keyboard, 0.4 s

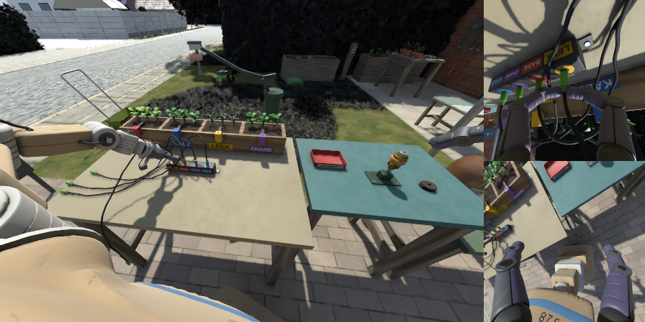R 319 143 130, -4 89 44, 76 31 -57, 126, tips 0 -74 146, 0 74 147. L -319 491 574, 30 76 58, -85 -7 53, 5, tips 0 10 129, 0 -11 132. Base. Head 29 42. Camera 1361, 0 67 74, 100 0 0

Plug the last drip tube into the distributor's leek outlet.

R> d1 s1 L> f6 x5
